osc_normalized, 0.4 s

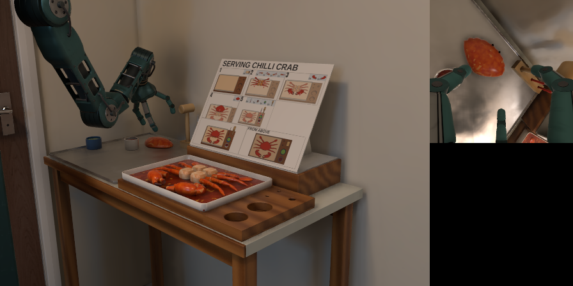R 473 278 116, 42 1 -91, 45 -87 20, 120, tips 0 -69 153, 59 34 153, -59 34 153. Base. Camera -121 -1235 434, 47 85 -25, 87 -49 -2

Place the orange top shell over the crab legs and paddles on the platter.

[-0.028, 0.046, 0.001, -0.001, -0.001, 0.021, -0.62, 0.000, 0.000, 0.000, 0.000, 0.000, 0.000, 0.000, 0.000, 0.000, 0.005, 0.000, -0.004]
